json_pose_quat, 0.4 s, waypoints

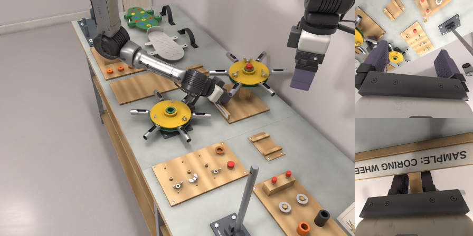R 284 53 42, 28 74 -62, -94 35 0, 27. L 579 -120 375, 0 0 -100, 36 -93 0, 94. Base. Camera 754 -727 756, -49 54 -68, 74 68 0
{"right": {"position": [0.284, 0.053, 0.042], "rotation": [0.360, -0.514, 0.738, 0.248], "gripper": 0.027}, "left": {"position": [0.579, -0.120, 0.375], "rotation": [0.002, 0.984, 0.181, 0.000], "gripper": 0.094}, "base": [0.000, 0.000, 0.000]}

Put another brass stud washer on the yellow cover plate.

{"right": {"position": [0.288, 0.062, 0.030], "rotation": [0.360, -0.513, 0.739, 0.248]}}
